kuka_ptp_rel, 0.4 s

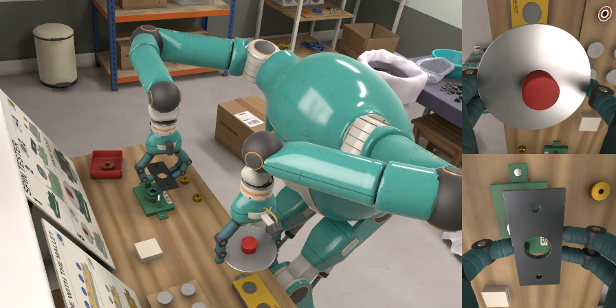R joints 120 56 -76 113 95 -88 -97, 460 -71 65, 0 0 -100, -100 -2 0, 43, tips 0 -32 130, 12 29 130, -12 28 131. L joints 149 97 -106 129 -72 83 58, 415 273 128, 0 0 -100, 100 0 0, 93, tips 0 58 146, 12 -54 147, -12 -51 147. Torso joints 294. Base. Camera 804 803 797, -43 -70 -56, -88 46 10

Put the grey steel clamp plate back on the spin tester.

R: PTP_REL {A1 -1.06, A2 -1.24, A3 -1.20, A4 -3.93, A5 -1.51, A6 1.14, A7 -3.00}
R: GRIP(28.3)
L: GRIP(77.9)
